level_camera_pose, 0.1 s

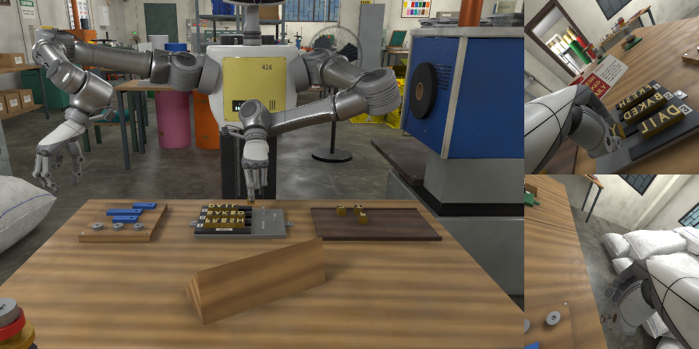R -476 346 891, 0 100 0, -69 0 -72, 29, tips 15 28 134, 25 73 135, 7 73 135, -11 44 72. L -27 410 972, 1 99 -15, -6 15 99, 9, tips 15 -32 134, 17 -67 136, 7 -48 68, -11 -47 60. Base. Camera 478, 0 34 94, 100 0 0
R381586473500600500431500428029t500500500i500500500m500500500r500500500 L493602493501599485494515599009t500500500i500500500m500500500r500500500 B500500500

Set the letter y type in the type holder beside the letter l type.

Rt499500500 L489603494501599484494516599000t501486496i502514496m500501500r500501500
